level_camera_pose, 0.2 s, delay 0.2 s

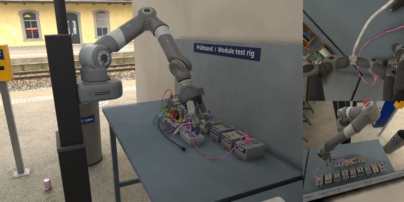R 191 397 961, 23 83 -51, 36 41 84, 11, tips 0 -20 156, 30 94 177, 0 15 160, -30 94 176. Base. Camera 554, -1 28 96, 100 3 0
R548599490523583449536541584011t500500500i500500500m500500500r500500500 B500500500

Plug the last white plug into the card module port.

R550588496519581444495558581000t500519488m500468476r500501500
